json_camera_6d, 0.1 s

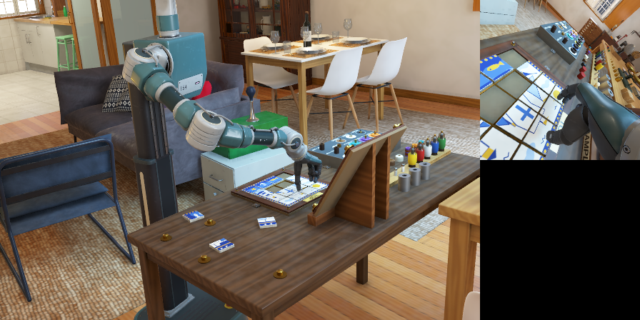R 234 80 1967, 7 94 34, 68 -30 67, 69, tips 15 5 124, 24 89 125, 6 89 125, -10 42 60, -22 40 55. Base. Camera 1605, -7 -94 -34
{"arm": {"position": [0.234, 0.080, 1.967], "rotation": [-0.730, -0.185, 0.657, 0.679, -0.299, 0.670], "gripper": 0.069, "thumb": [0.015, 0.005, 0.124], "index": [0.024, 0.089, 0.125], "middle": [0.006, 0.089, 0.125], "ring": [-0.010, 0.042, 0.060], "little": [-0.022, 0.040, 0.055]}, "base": [0.000, 0.000, 0.000]}

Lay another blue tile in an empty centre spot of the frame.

{"arm": {"position": [0.197, 0.096, 1.922], "rotation": [-0.856, -0.120, 0.503, 0.513, -0.325, 0.795], "gripper": 0.070, "thumb": [0.015, 0.004, 0.124], "index": [0.023, 0.089, 0.125], "middle": [0.006, 0.089, 0.125], "ring": [-0.010, 0.042, 0.063], "little": [-0.022, 0.040, 0.058]}, "base": [0.000, 0.000, 0.000]}
